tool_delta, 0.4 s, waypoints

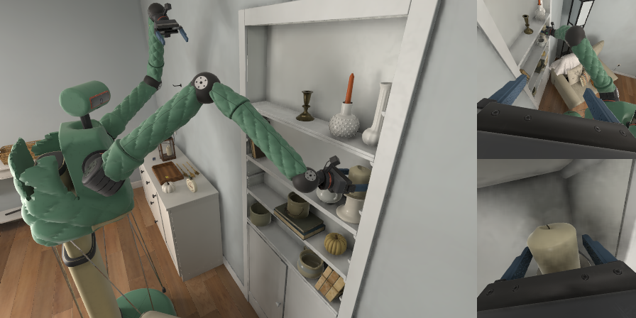R 419 473 777, 98 11 16, 16 0 -99, 95. L -308 26 1369, 50 61 -62, -81 7 -58, 110. Camera 852, -1 44 90, 100 2 0

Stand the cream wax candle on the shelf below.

R501499502500501500461 L500500499500500500500
